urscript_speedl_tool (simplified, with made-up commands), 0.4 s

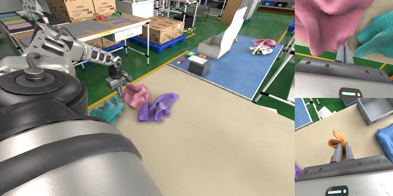R 425 188 100, 56 79 25, 52 -10 -85, 12. L -155 515 593, 3 100 3, -70 4 -72, 4. Base. Head 54 43. Camera 531, 0 68 73, 100 0 0

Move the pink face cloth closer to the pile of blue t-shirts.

right: speedl(in_tool([0.000, 0.000, 0.000, 0.00, 0.00, 0.00]), a=5)
right: rq_move(240)
left: speedl(in_tool([0.022, -0.017, -0.124, 0.01, -0.01, 0.00]), a=5)
left: rq_move(241)
set_base([0.000, 0.000, 0.000])
set_head([0.00, 0.00])
